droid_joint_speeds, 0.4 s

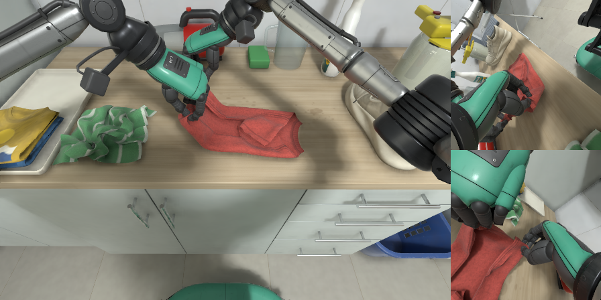R joints 79 13 -60 64 90 -70 -41, 584 62 977, 2 11 -99, 13 98 11, 1, tips 16 45 121, 21 61 125, 4 60 124, -12 57 122, -28 58 109. L joints 78 47 -65 109 93 -73 -44, 465 76 977, 22 8 -97, 12 99 11, 0, tips 13 -40 122, 21 -53 124, 6 -45 62, -10 -43 56, -22 -42 51. Torso joints 248. Base. Head 0 46. Camera 131 0 1292, 60 0 -80, 0 -100 0

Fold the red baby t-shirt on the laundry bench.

[-0.02, 0.14, 0.06, 0.16, 0.03, -0.04, 0.04, 1.00, 0.000, 0.000, 0.000, 0.000, 0.000, 0.000, 0.000, 0.000, 0.000, 0.000, 0.000, 0.000, 0.000, 0.000, 0.000, 0.09, -0.12, -0.01, 0.00, -0.06, -0.07, 0.15, 1.00, 0.000, 0.000, 0.000, 0.000, 0.000, 0.000, 0.000, 0.000, 0.000, 0.000, 0.000, 0.000, 0.000, 0.000, 0.000, 0.000, 0.000, 0.000, 0.000, 0.00, 0.00]
